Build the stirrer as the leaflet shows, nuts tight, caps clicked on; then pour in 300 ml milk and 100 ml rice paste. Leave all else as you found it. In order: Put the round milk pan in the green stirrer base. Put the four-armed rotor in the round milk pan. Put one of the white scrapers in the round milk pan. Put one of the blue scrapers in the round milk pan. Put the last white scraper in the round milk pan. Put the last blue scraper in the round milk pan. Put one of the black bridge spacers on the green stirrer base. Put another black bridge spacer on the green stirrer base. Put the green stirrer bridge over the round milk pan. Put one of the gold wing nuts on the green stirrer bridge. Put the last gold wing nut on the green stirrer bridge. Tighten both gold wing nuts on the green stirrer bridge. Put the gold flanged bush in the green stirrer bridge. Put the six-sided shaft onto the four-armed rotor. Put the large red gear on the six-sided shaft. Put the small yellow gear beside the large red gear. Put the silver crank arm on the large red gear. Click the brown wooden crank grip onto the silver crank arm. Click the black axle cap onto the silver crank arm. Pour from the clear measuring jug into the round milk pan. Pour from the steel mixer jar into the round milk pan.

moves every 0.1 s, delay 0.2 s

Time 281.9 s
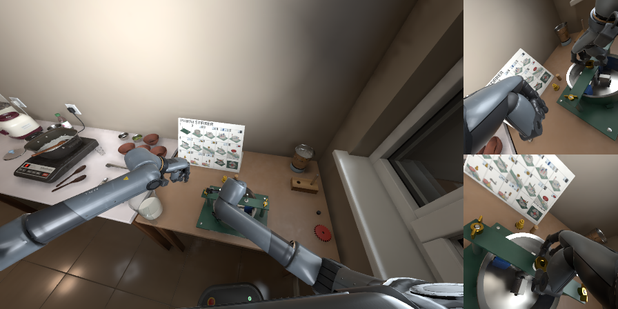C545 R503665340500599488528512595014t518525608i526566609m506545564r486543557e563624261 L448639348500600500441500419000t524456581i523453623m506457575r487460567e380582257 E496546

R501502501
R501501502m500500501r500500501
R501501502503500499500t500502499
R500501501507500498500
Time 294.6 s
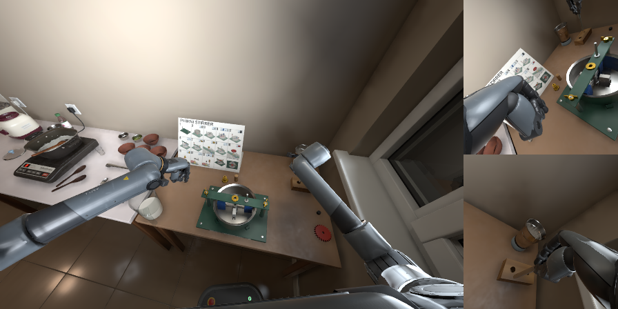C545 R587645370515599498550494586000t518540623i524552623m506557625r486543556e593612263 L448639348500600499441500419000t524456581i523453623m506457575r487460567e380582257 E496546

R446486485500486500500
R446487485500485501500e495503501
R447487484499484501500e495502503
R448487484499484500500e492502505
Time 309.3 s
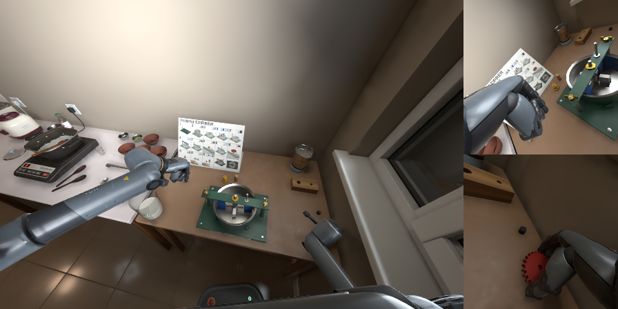C545 R608697314502600501591498542071t517501623i527587624m506589624r487540564e584617219 L448639349500600500441500419000t524456581i523453623m506457575r487460567e380582258 E496546

R501501500t501515501i500494500m500495500r500500497
R501498500t501519500i499493500m500493500r500500497
R499494501500499500500t501520500i499492500
R492483504500495500500t501518500m500492499r500501498e507495495
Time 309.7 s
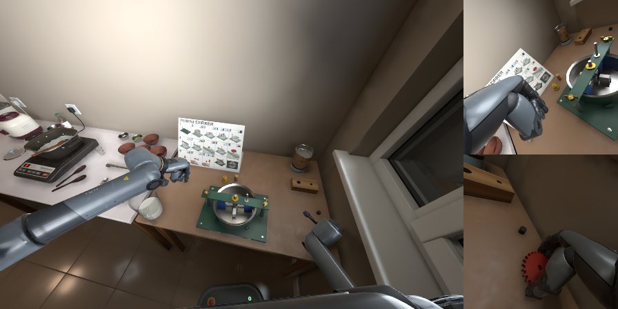C545 R608697314502600501591498542071t517501623i527587625m506589624r487540561e584617219 L448639348500600500441500419000t524456581i523453623m506457575r487460567e380582258 E496546

R484472507500491499500i499491500e510493493
R473466511500486499500
R463466516500483500500r500501499
R457468518500482500500
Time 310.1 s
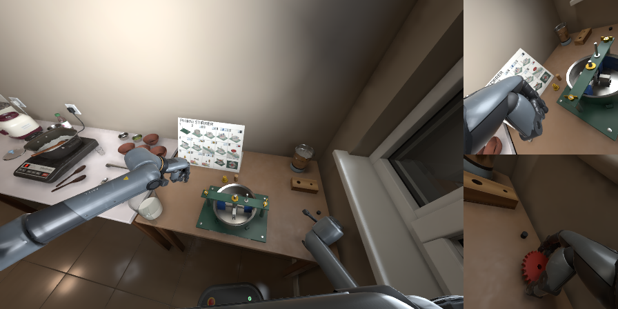C545 R604690315502600501587498548069t516503624i527588625m506589625r487541558e586615217 L448639348500600499441500419000t524456581i523453623m506457575r487460567e380582257 E496546

R457469518500482500500
R456470518500481501500e509499511
R455471518500481501500e509499515
R455471517500482500500e506501518
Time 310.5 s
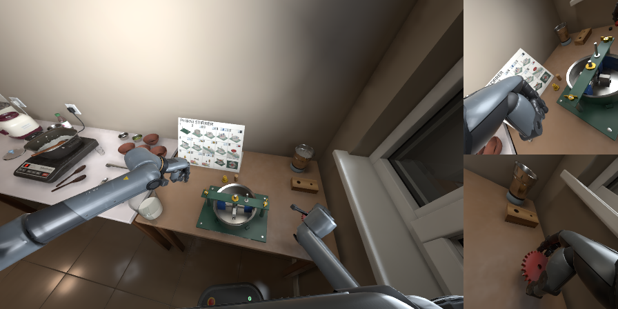C545 R584674324502600501569498572069t516503624i527587625m506589624r487542557e590614219 L448639348500600499441500419000t524456581i523453623m506457575r487460567e380582257 E496546

R455471517500482500500e504503521
R454471516500482501500e503504524
R453471516500482501500
R454471515500481500500
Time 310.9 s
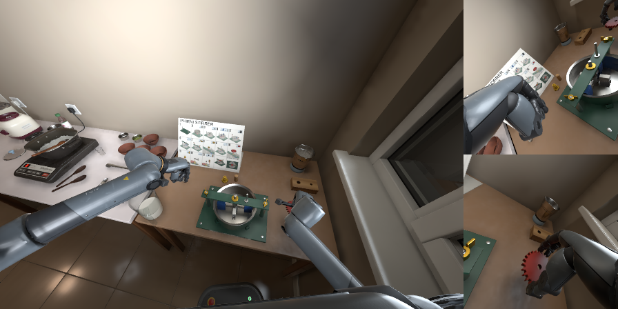C545 R567664330502600502550497587069t516503624i527588625m506589624r487542557e591615225 L448639348500600499441500419000t524456581i523453623m506457575r487460567e380582258 E496546

R454470514500481500500
R454470513500482501500
R453471513500482501500
R452471512500481500500
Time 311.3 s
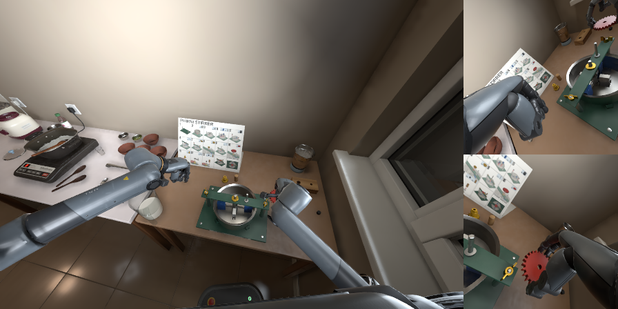C545 R547651337501600502524497597069t516503624i527588625m506589624r487542557e591617238 L448639348500600499441500419000t524456581i523453623m506457575r487460567e380582257 E496546

R452471510500481500500e490500540
R451473507500482501500e488499539
R451478505500482501500e484498535
R454492501500482500500
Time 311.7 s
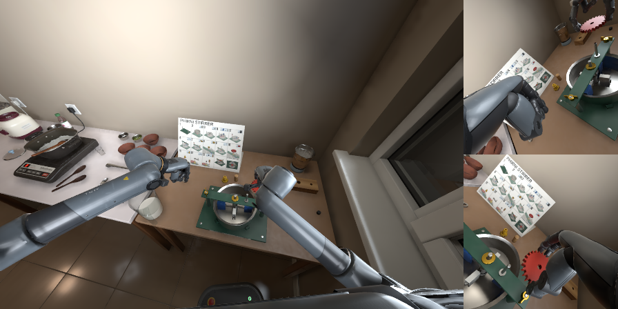C545 R526638342501600502496498600069t516503624i527588625m506589624r487542557e587618254 L448639348500600499441500419000t524456581i523453623m506457575r487460567e380582257 E496546

R459509497500482500500
R472531495500482501500
R486544495500482501500
R496542496500486501500
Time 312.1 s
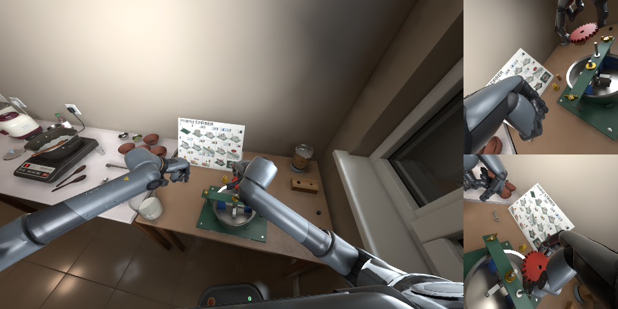C545 R505637342500600502466498594069t516503624i527588625m506589624r487542557e581618265 L448640348500600499441500419000t524456581i523453623m506457575r487460567e381582257 E496546

R500531498500491501500
R501517500500495501500
hold
hold
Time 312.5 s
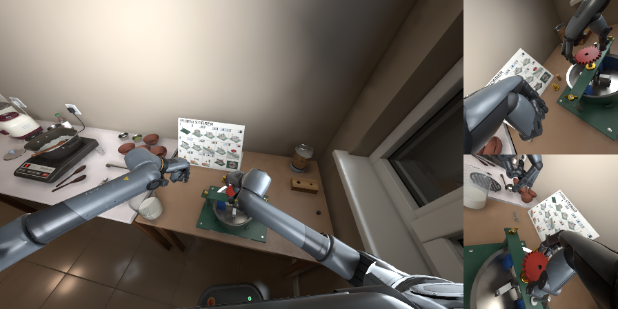C545 R502652341500600502449498586069t516503624i527588625m506589624r487542557e583617263 L448639348500600499441500419000t524456581i523453623m506457575r487460567e380582257 E496546

R500500499
hold
hold
hold
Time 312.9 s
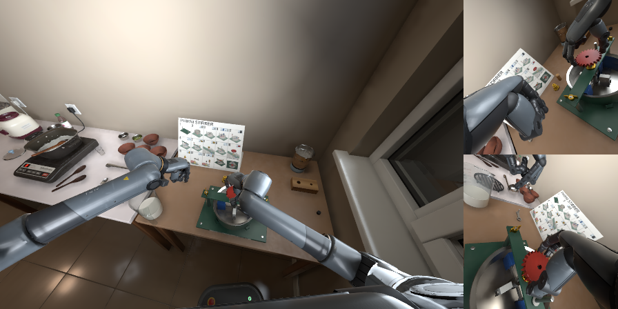C545 R502653341499600502449498586069t516503624i527588625m506589624r487542557e584617263 L448640348500600499441500419000t524456581i523453623m506457575r487460567e380582257 E496546

R500501500500502500500
R500502500500504500500
R500504499500506499500
R499505498499507499500
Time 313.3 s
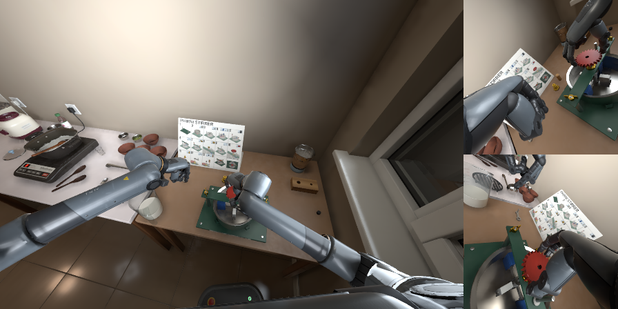C545 R502653341499600502451498587069t516503624i527588625m506589624r487542557e583618262 L448639348500600499441500419000t524456581i523453623m506457575r487460567e380582257 E496546

R499505499499506500500
R499503499500504500500
hold
R500501500
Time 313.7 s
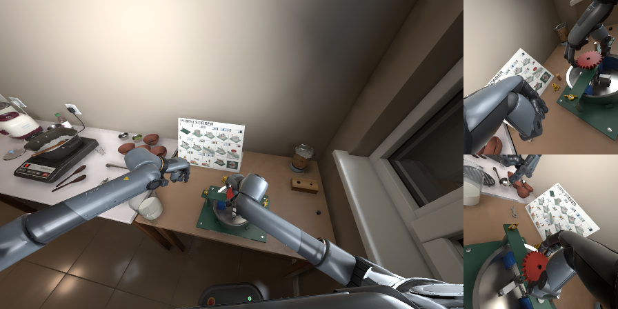C545 R502655341500600501459499591069t516503624i527588625m506589624r487542557e581619261 L448639348500600499441500419000t524456581i523453623m506457575r487460567e380582257 E496546

hold
hold
hold
R500499500500502500500
R500499500500503500500
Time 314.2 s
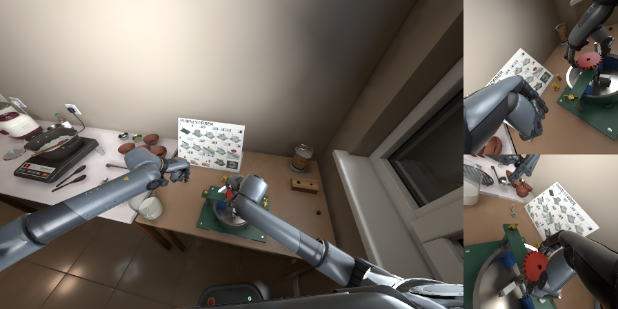C545 R502656341500600501459499591069t516503624i527588625m506589624r487542557e580620260 L448639348500600499441500419000t524456581i523453623m506457575r487460567e380582257 E496546

R500500500500505500500
R501501500500506500500
R500500500500507500500
R500500500500507500500
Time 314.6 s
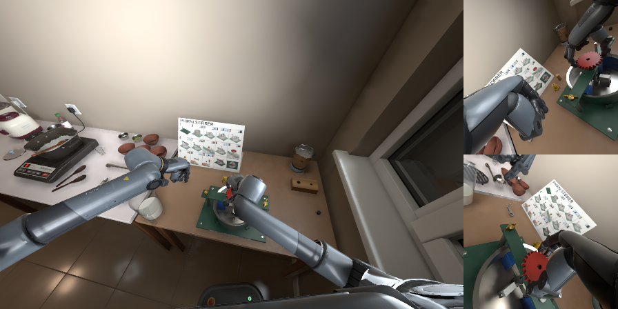C545 R502656341500600501466499594069t516503624i527588625m506589624r487542557e579621259 L448639348500600499441500419000t524456581i523453623m506457575r487460567e380582257 E496546

R500500500500507499500
R500500500500507499500
R500500500500506500500
R500501500500506500500
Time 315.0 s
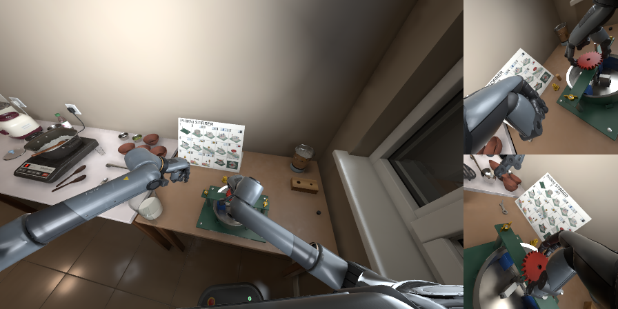C545 R502656341501600501476499597069t516503624i527588625m506589624r487542557e575622258 L448639348500600499441500419000t524456581i523453623m506457575r487460567e380582257 E496546

R500500500500507500500
R500500500500507500500
R500501500500507500500
R500501500500507500500
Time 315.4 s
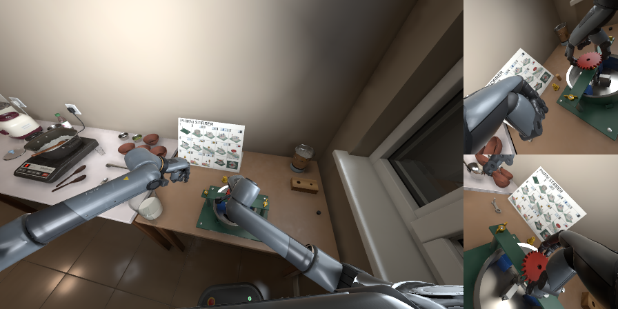C545 R502656341501600501486499599069t516503624i527588625m506589624r487542557e572623257 L448639348500600499441500419000t524456581i523453623m506457575r487460567e380582257 E496546

R500500500500507500500
R500500500500507500500e496501502
R500502500500505500500
R501504501500504499500
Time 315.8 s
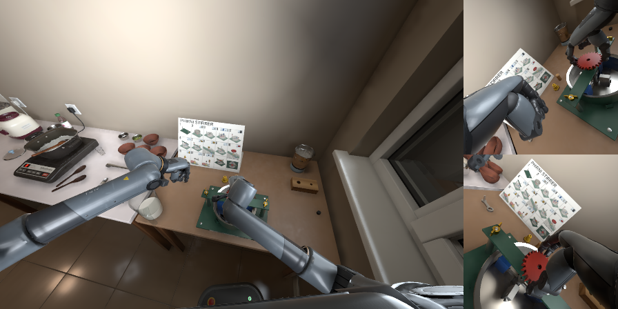C545 R502656341500600501496499600069t516503624i527587625m506589624r487542557e570624257 L448639348500600499441500419000t524456581i523453623m506457575r487460567e380582257 E496546

R500505500
R500506500
R500506500500500500500
R501505500t503517500r500501499
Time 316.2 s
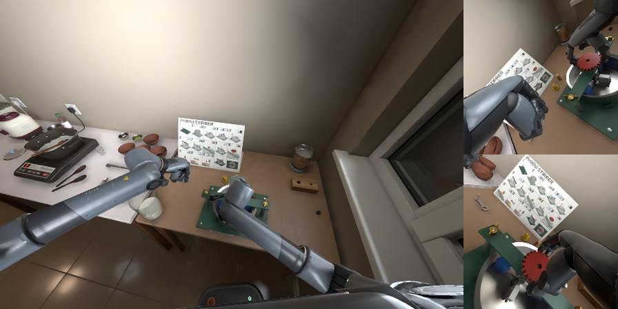C545 R502657341501600501500499600068t516503624i527587625m506588624r487542557e569624258 L448639349500600500441500419000t524456581i523453623m506457575r487460567e380582258 E496546

hold
hold
R500503500
R500501500
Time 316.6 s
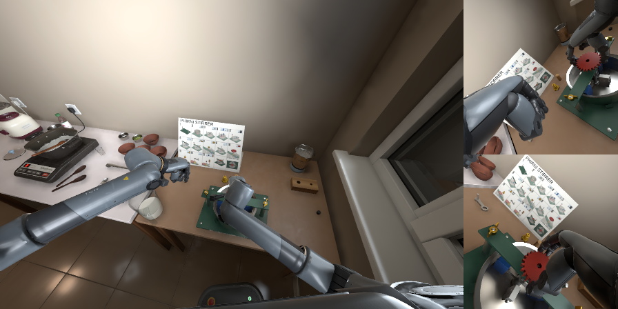C545 R502657341501600502500498600068t517503624i527587625m506588624r486543556e569624258 L448639349500600500441500419000t524456581i523453623m506457575r487460567e380582258 E496546

R500499500
R501497500
hold
hold
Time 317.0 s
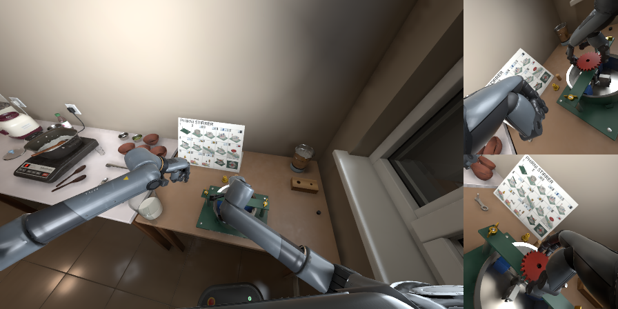C545 R502656341501600501500499600068t517503624i527587625m506588624r486543556e569624257 L448639348500600499441500419000t524456581i523453623m506457575r487460567e380582257 E496546

Rt500516500m500494500
hold
hold
R500500500500499500500
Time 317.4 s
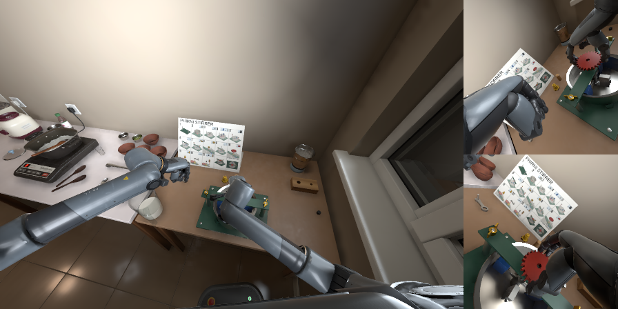C545 R502656341501600501500499600068t517503624i527587625m506588624r486543556e569624257 L448639348500600499441500419000t524456581i523453623m506457575r487460567e380582258 E496546

R500499500500498501500
R500499500500497501500
R500500500500495502500
R500500500500494502500
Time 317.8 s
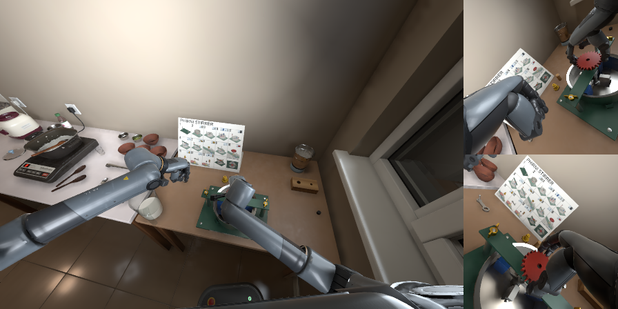C545 R502656341500600501497499600068t516503624i527587625m506588624r486543556e570624257 L448639348500600499441500419000t524456581i523453623m506457575r487460567e380582257 E496546

R500499499499494502500
R500499499499494502500
R501500500500493502500
R501500500500493502500
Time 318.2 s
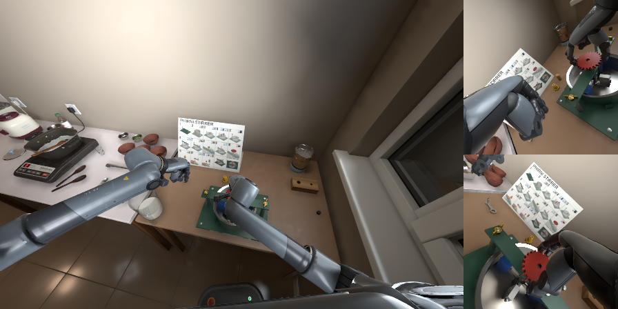C545 R502656341498600500489500599068t516503624i527587625m506588624r486543556e572623257 L448639348500600499441500419000t524456581i523453623m506457575r487460567e380582257 E496546

R500499500500494502500
R500499500500494502500
R500500500499493502500
R501500499499493502500
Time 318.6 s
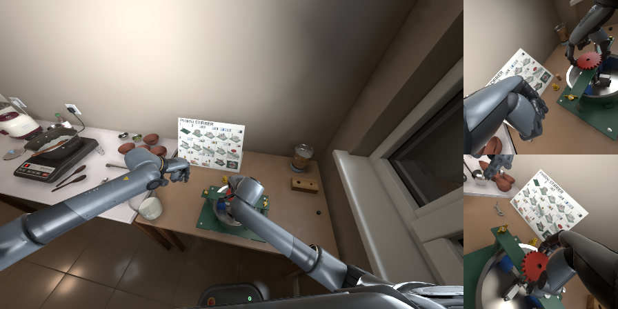C545 R502656341494600500478499598068t516503624i527587625m506588624r486543556e576622257 L448639348500600499441500419000t524456581i523453623m506457575r487460567e380582257 E496546

R501499500500494502500
R500500500500494502500
R500501500500495502500
R500503499500497501500
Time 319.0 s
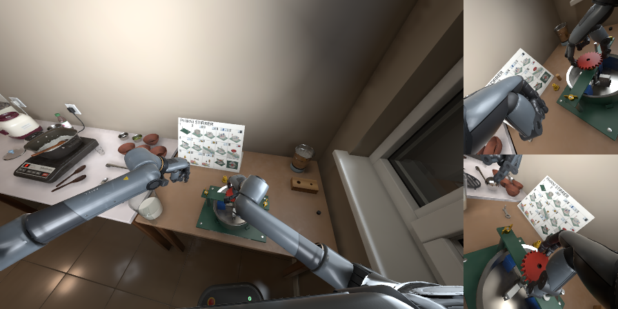C545 R502656341492600498470499595068t516503624i527587625m506588624r486543556e578621257 L448639348500600499441500419000t524456581i523453623m506457575r487460567e380582257 E496546

R500504499500498501500
R500504500
R501504500
R501504500
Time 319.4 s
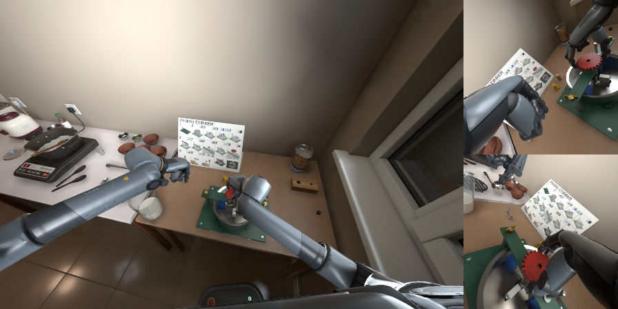C545 R502657341490599498465498594068t516503624i527587625m506588624r486543556e580620258 L448639349500600500441500419000t524456581i523453623m506457575r487460567e380582258 E496546

hold
hold
R501504500499503499500
R501503500499507500500
R501503499500509500500
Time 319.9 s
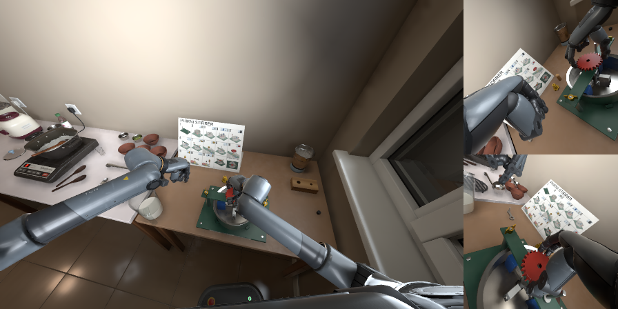C545 R502657341490600498467499594068t516503624i527587625m506588624r486543556e580621258 L448639349500600500441500419000t524456581i523453623m506457575r487460567e380582258 E496546

R501503499500507500500
R500503500500498499500
R500503500500490499500
R500503500500485500500
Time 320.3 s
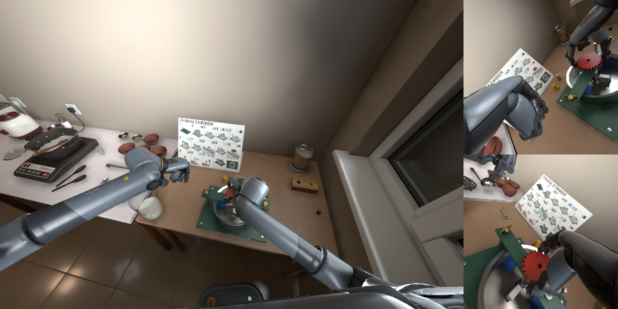C545 R502657341490599499474499597068t516503624i527587625m506588624r486543556e578622256 L448639349500600500441500419000t524456581i523453623m506457575r487460567e380582258 E496546

R500503500499485500500
R501503500499489500500
R501503500
R501503500500504500500
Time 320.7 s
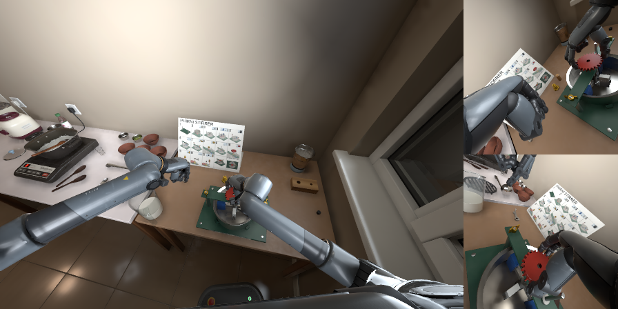C545 R501657341491600497456499590068t516503624i527587625m506588624r486543556e582619259 L448639349500600500441500419000t524456581i523453623m506457575r487460567e380582258 E496546

R501503500500512500500
R501503500500515500500
R501503499499516500500
R501503499499517500500
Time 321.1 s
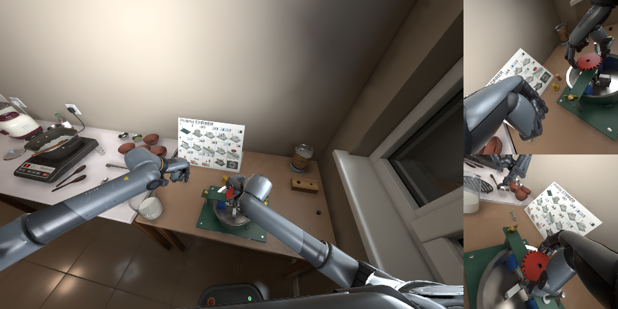C545 R502657341490599498463499593068t516504624i527587625m506588624r486543556e581620259 L448639349500600499441500419000t524456581i523453623m506457575r487460567e380582258 E496546

R501503500500517499500e486506493
R501503500500513499500
R501503500500508500500
R501503499500499500500
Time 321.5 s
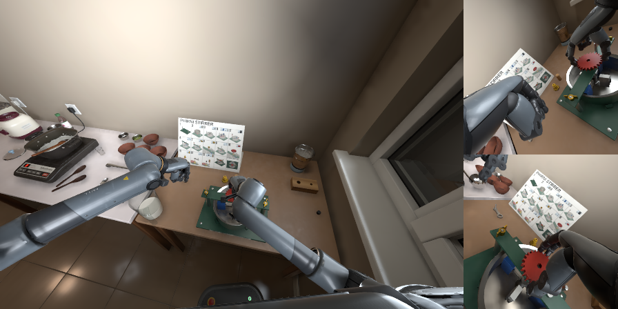C545 R502657341490600500488499599068t516504624i527587625m506588624r486543556e574623255 L448639349500600500441500419000t524456581i523453623m506457575r487460567e380582258 E496546

R500503499500491499500
R500503500500486499500
R500503501500484500500
R500503500499483500500
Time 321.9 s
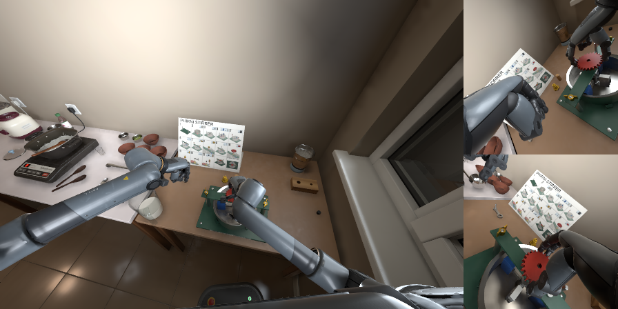C545 R502657341490600500481498598068t516504624i527587625m506588624r486543556e575623255 L448639349500600500441500419000t524456581i523453623m506457575r487460567e380582258 E496546

R500503500499483500500
R500503500500484500500
R500503500500484500500
R500503500500486500500
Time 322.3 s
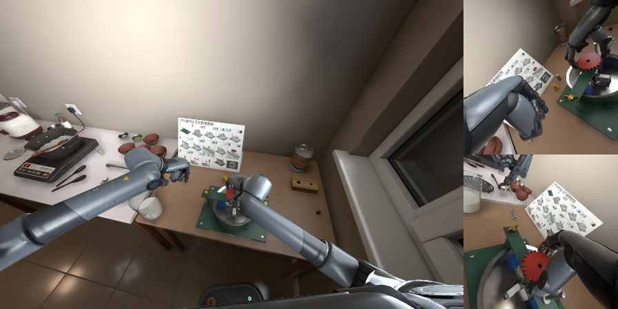C545 R501657341491600497455499589068t516504624i527587625m506588624r486543556e583619260 L448639349500600500441500419000t524456581i523453623m506457575r487460567e380582258 E496546

R501503500500489500500
R501503500499499500500
R501503500499508500500
R501503499500514500500
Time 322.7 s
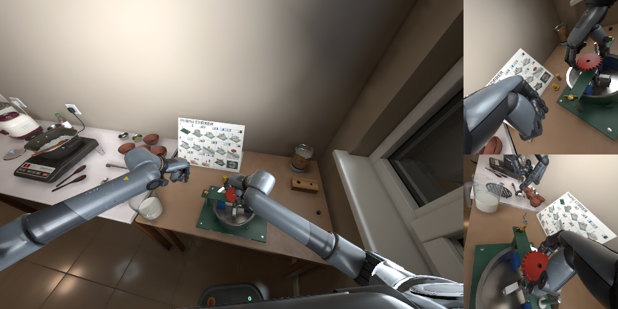C545 R502657341492600496442499582068t516504624i527587625m506588624r486543556e586616263 L448639349500600500441500419000t524456581i523453623m506457575r487460567e380582258 E496546

R501503499500516500500
R501503499499513500500
R501503500499510500500
R501503500500506499500
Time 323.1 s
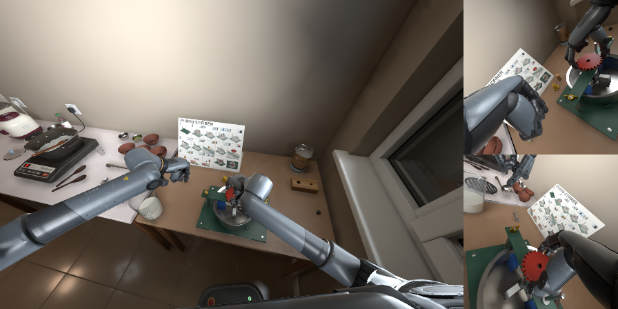C545 R502657341490599497459499591068t516504624i527587625m506588624r486543556e583619260 L448639349500600500441500419000t524456581i523453623m506457575r487460567e380582258 E496546

R501503500
Rt503516500m499494500
hold
hold
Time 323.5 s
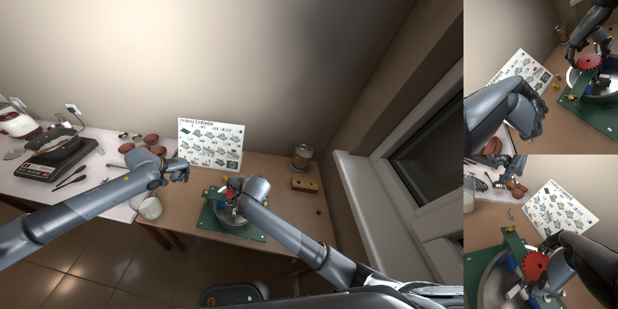C545 R502657341491600498465499594068t516504624i527587625m506588624r486543556e580621258 L448639349500600500441500419000t524456581i523453623m506457575r487460567e380582258 E496546

hold
R501503501
hold
Rt500516500i500491500m499494500
R500503500
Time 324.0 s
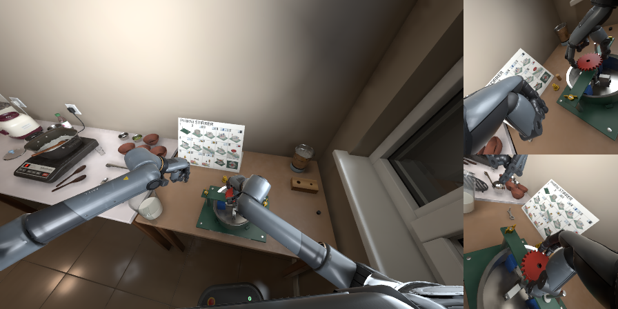C545 R502657341491600498465499594068t518504624i527587625m506588625r486543556e580620258 L448639349500600500441500419000t524456581i523453623m506457575r487460567e380582258 E496546

hold
R500503499
R500503498
hold
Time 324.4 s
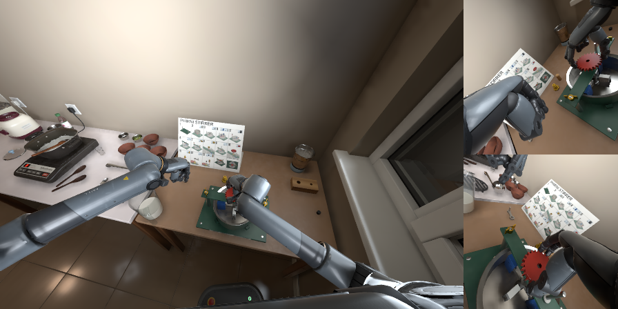C545 R502657341491600498465499594067t517504624i527587625m506588625r486543556e580621258 L448639349500600500441500419000t524456581i523453623m506457575r487460567e380582258 E496546

R501503499
R502503499
hold
R502503500
